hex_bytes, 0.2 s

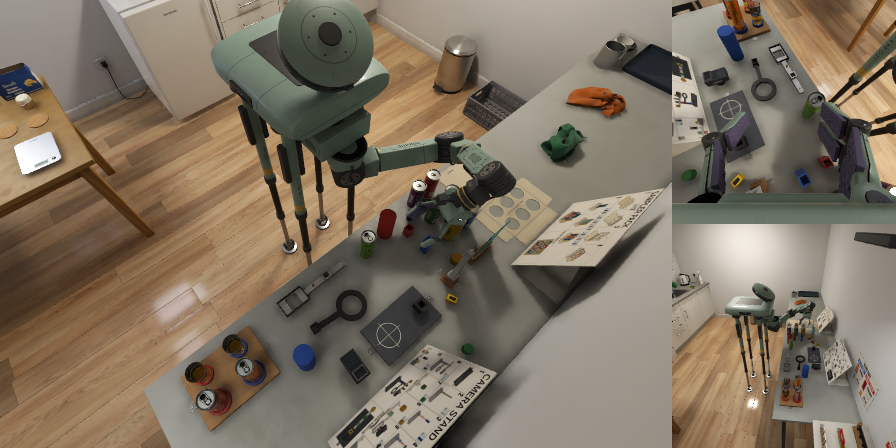R 231 862 481, -65 74 -16, -23 0 97, 88. Base. Camera 1167, -1 87 50, 100 1 0

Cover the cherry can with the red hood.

6D79F18BA7E083983243B800800800
